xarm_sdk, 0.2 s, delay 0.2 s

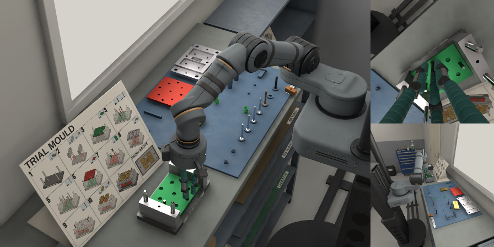R 368 426 72, 1 0 -100, -7 100 0, 18. Base. Camera -127 1411 1331, 34 -66 -67, -89 -45 -1
arm.set_servo_cartesian([368.1, 426.2, 71.9, 179.8, 0.3, -176.0])
arm.set_gripper_position(117)
base.move(0.0, 0.0, 0.0)

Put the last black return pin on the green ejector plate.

arm.set_servo_cartesian([368.2, 425.1, 90.2, 179.8, 0.3, -176.0])
